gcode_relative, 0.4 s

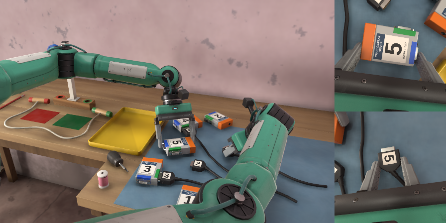R 751 134 28, -5 61 -79, 100 9 0, 39. L 612 245 28, -10 -50 -86, -98 19 0, 96. Camera 270 -464 544, 35 81 -46, 92 -40 0

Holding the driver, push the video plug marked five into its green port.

T1 G91 G1 X-0.7 Y0.9 Z1.6 A0.1 B-0.1 C-5.2 S27.8
T2 G91 G1 X78.4 Y-1.6 Z1.0 A-0.2 B0.0 C2.6 S84.8
